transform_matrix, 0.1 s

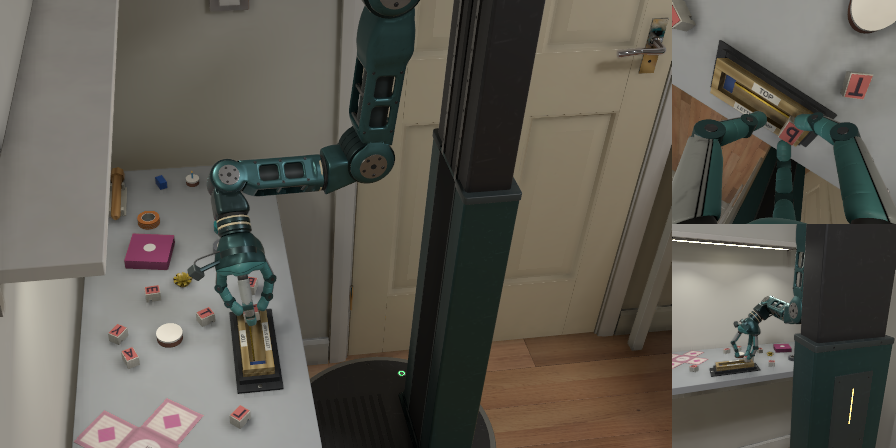R 333 151 63, -12 21 -97, -3 -98 -21, 36, tips 0 -32 152, 20 12 153, -21 12 153. Base. Camera 422 1397 1258, -15 -77 -62, -99 17 3
matrix: 0.992 -0.030 -0.119 0.333 -0.004 -0.977 0.213 0.151 -0.123 -0.210 -0.970 0.063; gripper: 0.036; thumb: 0.000 -0.032 0.152; index: 0.020 0.012 0.153; middle: -0.021 0.012 0.153
base: 0.000 0.000 0.000

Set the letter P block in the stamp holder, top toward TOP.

matrix: 0.999 -0.014 -0.048 0.330 -0.004 -0.977 0.214 0.151 -0.050 -0.214 -0.976 0.061; gripper: 0.022; index: 0.016 0.009 0.151; middle: -0.016 0.009 0.152
